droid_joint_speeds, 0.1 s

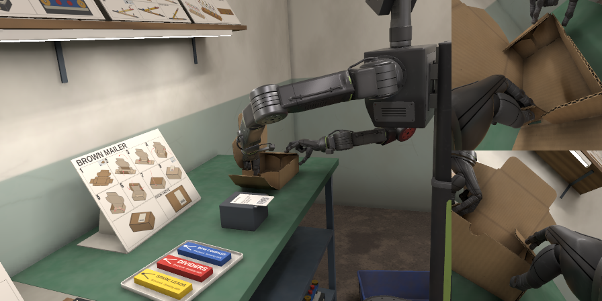R joints 7 37 -53 121 -46 -52 82, 463 -86 69, 65 16 -75, 75 3 66, 61, tips 12 8 105, 19 84 106, 5 80 105, -8 33 55, -18 33 49. L joints 84 39 -114 89 98 -26 -19, 538 111 45, 0 0 -100, -49 87 0, 0, tips 10 -34 104, 20 -41 105, 5 -44 105, -9 -36 47, -18 -35 43. Torso joints 740. Base. Camera -210 1387 517, 55 -80 -24, -83 -54 -9

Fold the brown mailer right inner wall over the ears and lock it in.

[0.92, 0.52, -0.38, 0.12, 2.06, 0.12, -0.84, 0.26, 0.000, 0.010, 0.001, 0.000, 0.000, 0.000, 0.000, 0.000, 0.000, 0.000, -0.001, -0.014, -0.002, -0.001, -0.016, 0.01, 0.02, 0.07, -0.04, 0.10, -0.08, -0.12, 1.00, 0.000, 0.000, 0.000, 0.000, 0.000, 0.000, 0.000, 0.000, 0.000, 0.000, 0.000, 0.000, 0.000, 0.000, 0.000, 0.000, 0.000, 0.000, 0.00]
